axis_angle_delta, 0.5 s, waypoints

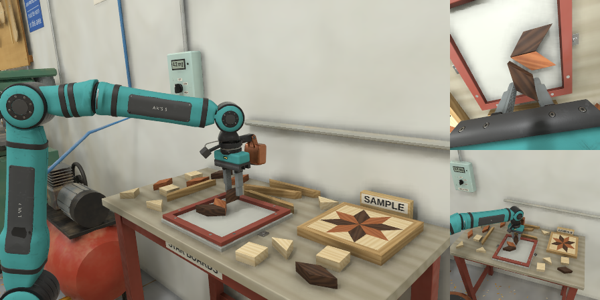R 700 -126 923, 0 0 -100, -41 91 0, 37. Camera 397 -1138 1291, 26 94 -22, 96 -29 -7

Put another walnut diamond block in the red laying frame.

position: 0.0 -0.2 -0.2; rotation: 0.06 0.11 0.99 0.5; gripper: 0.1
